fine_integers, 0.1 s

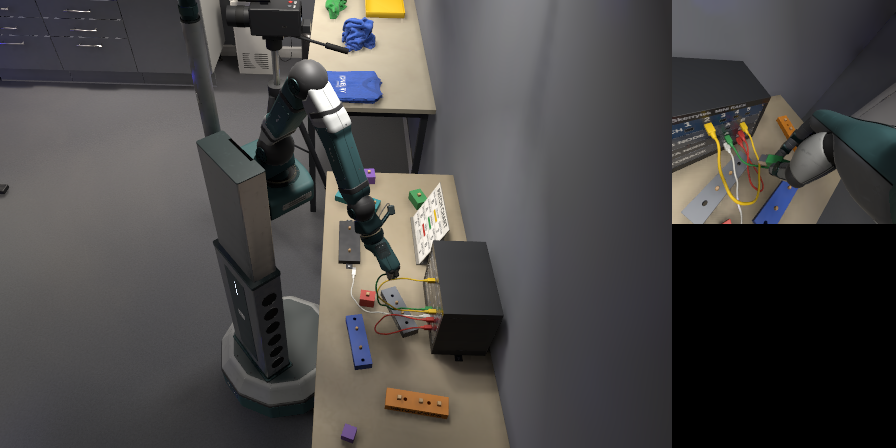R 126 -474 270, 23 3 -97, -23 -97 -9, 1, tips 15 34 124, 16 56 125, 7 45 62. Base. Camera -573 -1063 1423, 44 53 -73, 78 -62 2
12601,-47408,27013,-30385,3741,-3523,123,1503,3425,12392,1641,5636,12534,670,4461,6248,0,0,0

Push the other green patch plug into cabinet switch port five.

12700,-49272,26581,-30615,6455,-6107,0,1893,6439,10968,2199,2632,10927,669,4459,6233,4,0,1
